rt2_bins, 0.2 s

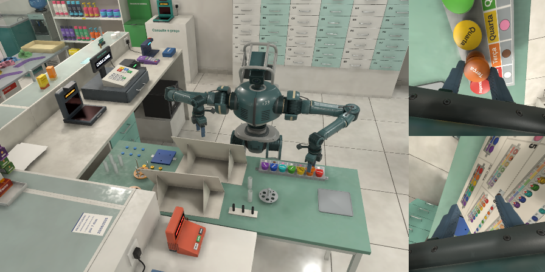R 292 -299 235, -1 1 -100, 78 62 0, 64. L 301 355 64, 0 1 -100, -90 44 1, 43. Base. Camera 1752 168 1335, -77 -23 -60, -25 97 -6

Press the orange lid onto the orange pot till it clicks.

0 128 128 128 128 128 128 106 129 126 123 128 128 128 186 128 128 128
